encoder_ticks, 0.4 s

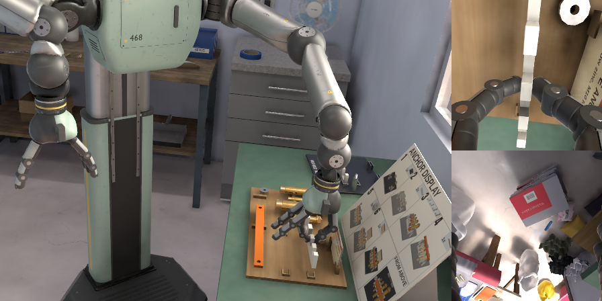R joints -31 118 22 132 -65 10 57, 382 -360 247, 0 0 -100, 0 100 0, 126, tips 0 -75 145, 23 74 147, 0 74 147, -23 74 147. L joints 82 14 -111 48 -68 12 0, 650 176 68, -3 -4 -100, 60 80 -5, 4, tips 0 12 144, 23 -94 137, 0 -10 146, -23 -94 137. Torso joints 803. Camera 1330 -633 788, -72 54 -44, 57 82 8
1696,3393,2294,3549,1312,2157,2695,126,0,-75,145,23,74,147,0,74,147,-23,74,147,2983,2212,787,2591,1278,2186,2043,4,0,12,144,23,-94,137,0,-10,146,-23,-94,137,803

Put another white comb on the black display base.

1698,3392,2294,3550,1310,2158,2694,126,0,-75,145,23,74,147,0,74,147,-23,74,147,3004,2425,868,2928,1241,2060,2373,0,0,-1,138,23,-86,142,0,11,135,-23,-89,140,802
